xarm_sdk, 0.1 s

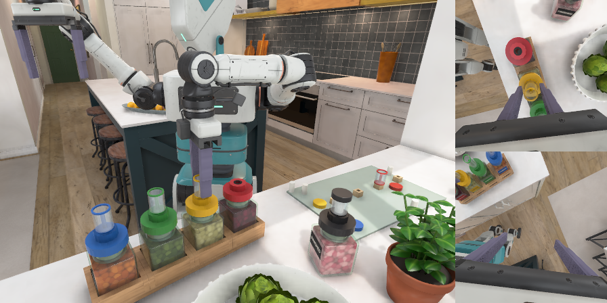R 342 -376 408, 0 0 -100, 0 -100 0, 128. L 533 29 186, 0 -1 -100, 89 46 0, 46. Base. Camera 1069 119 500, -92 -5 -39, -6 100 0
right.set_servo_cartesian([341.8, -375.6, 408.2, 180.0, 0.0, 0.0])
right.set_gripper_position(850)
left.set_servo_cartesian([533.0, 29.5, 185.9, -179.9, 0.5, 117.4])
left.set_gripper_position(307)
base.move(0.0, 0.0, 0.0)

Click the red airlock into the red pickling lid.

right.set_servo_cartesian([341.7, -375.7, 407.7, 180.0, 0.0, 0.0])
left.set_servo_cartesian([533.0, 29.5, 187.9, -179.9, 0.5, 117.4])
